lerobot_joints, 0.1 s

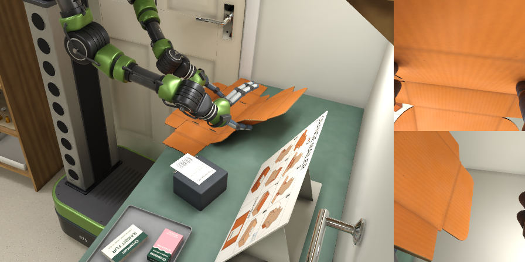R joints -7 12 69 36 -53 -74, 642 9 162, 49 86 -13, -10 21 97, 126, tips 0 -72 147, 12 74 147, -12 74 147. L joints -34 -15 84 -61 -66 -18, 450 131 19, 72 -12 -68, 12 99 -5, 126, tips 0 75 146, 12 -75 147, -12 -74 147. Torso joints 745. Base. Camera 1039 -990 908, -40 67 -62, 85 52 2
{"right_j1.pos": -6.6, "right_j2.pos": 12.1, "right_j3.pos": 69.3, "right_j4.pos": 36.2, "right_j5.pos": -53.1, "right_j6.pos": -74.1, "right_grip.pos": 100, "right_thumb_x.pos": 0.0, "right_thumb_y.pos": -72.1, "right_thumb_z.pos": 146.9, "right_index_x.pos": 11.5, "right_index_y.pos": 73.7, "right_index_z.pos": 146.7, "right_middle_x.pos": -11.5, "right_middle_y.pos": 73.7, "right_middle_z.pos": 146.7, "left_j1.pos": -33.7, "left_j2.pos": -15.5, "left_j3.pos": 84.1, "left_j4.pos": -61.3, "left_j5.pos": -66.1, "left_j6.pos": -18.2, "left_grip.pos": 100, "left_thumb_x.pos": 0.0, "left_thumb_y.pos": 74.9, "left_thumb_z.pos": 145.8, "left_index_x.pos": 11.5, "left_index_y.pos": -75.1, "left_index_z.pos": 146.6, "left_middle_x.pos": -11.5, "left_middle_y.pos": -74.1, "left_middle_z.pos": 146.5, "t1.pos": 745.0, "forward.pos": 0.0, "left.pos": 0.0, "turn_left.pos": 0.0}

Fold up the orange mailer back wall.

{"right_j1.pos": -3.8, "right_j2.pos": 18.8, "right_j3.pos": 54.4, "right_j4.pos": 42.0, "right_j5.pos": -51.1, "right_j6.pos": -80.8, "right_grip.pos": 100, "right_thumb_x.pos": 0.0, "right_thumb_y.pos": -73.0, "right_thumb_z.pos": 146.3, "right_index_x.pos": 11.5, "right_index_y.pos": 73.6, "right_index_z.pos": 146.8, "right_middle_x.pos": -11.5, "right_middle_y.pos": 73.6, "right_middle_z.pos": 146.8, "left_j1.pos": -32.8, "left_j2.pos": -15.2, "left_j3.pos": 82.7, "left_j4.pos": -61.1, "left_j5.pos": -63.9, "left_j6.pos": -18.7, "left_grip.pos": 93, "left_thumb_x.pos": 0.0, "left_thumb_y.pos": 64.7, "left_thumb_z.pos": 150.0, "left_index_x.pos": 11.5, "left_index_y.pos": -68.4, "left_index_z.pos": 149.3, "left_middle_x.pos": -11.5, "left_middle_y.pos": -74.1, "left_middle_z.pos": 146.5, "t1.pos": 744.2, "forward.pos": 0.0, "left.pos": -0.1, "turn_left.pos": 0.0}
